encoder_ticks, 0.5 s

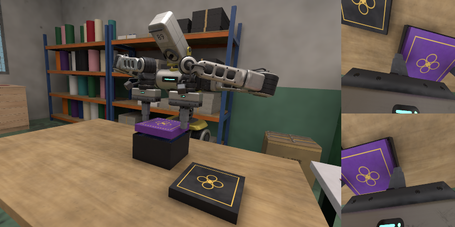R joints 103 -12 -98 68 -74 85 -114, 409 134 942, 0 0 -100, 20 -98 0, 0. L joints 86 70 -76 117 93 -100 59, 377 302 943, 0 1 -100, 20 -98 -1, 0. Torso joints 354. Base. Camera 865 638 1097, -76 -62 -19, -64 77 5
3221,1916,932,2820,1208,3018,754,0,3021,2846,1184,3383,3104,914,2719,0,354,0,0,2048

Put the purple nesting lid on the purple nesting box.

3188,1920,909,2830,1185,2984,752,0,2983,2847,1166,3387,3072,952,2725,0,354,0,0,2048
